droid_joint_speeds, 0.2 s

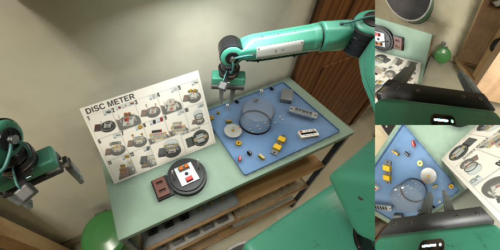R joints 106 34 -104 98 -77 84 -82, 597 -144 164, 0 0 -100, 60 80 0, 24. L joints 117 76 -96 110 -76 107 -144, 479 442 271, -1 -1 -100, 0 100 -1, 110. Torso joints 600. Base. Camera 109 242 763, 59 -26 -76, -48 -87 -7

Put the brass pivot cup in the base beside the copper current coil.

[-0.06, -0.14, -0.04, -0.62, 0.04, 0.05, -1.16, 0.78, 0.00, 0.00, 0.00, 0.00, 0.00, 0.00, 0.00, 0.00, -0.002, 0.000, 0.000, 0.00]
